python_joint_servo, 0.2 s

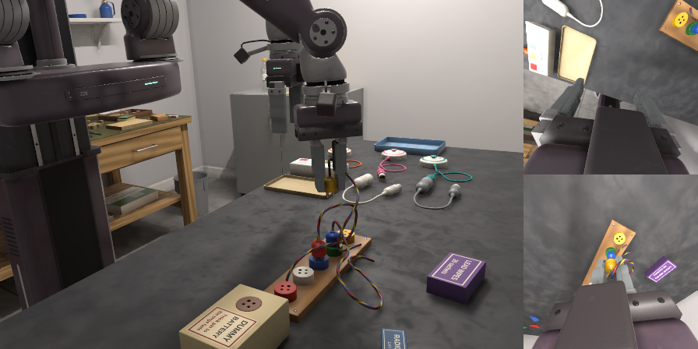R joints -21 61 18 49 -2 50 -101, 570 1 122, 4 -2 -100, 84 55 2, 21. L joints -5 28 19 108 0 25 12, 422 160 182, 0 0 -100, 13 -99 0, 94. Torso joints 791. Camera 816 -615 341, -49 82 -29, 87 50 -6
right.servo_j([-0.368, 1.071, 0.308, 0.859, -0.037, 0.876, -1.756])
right.gripper.move(0.021)
left.servo_j([-0.080, 0.486, 0.336, 1.881, 0.004, 0.438, 0.204])
left.gripper.move(0.094)
torso.move(0.791)

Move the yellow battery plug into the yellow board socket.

right.servo_j([-0.415, 1.182, 0.265, 0.772, -0.036, 0.890, -2.076])
right.gripper.move(0.000)
left.servo_j([-0.080, 0.487, 0.335, 1.879, 0.006, 0.439, 0.203])
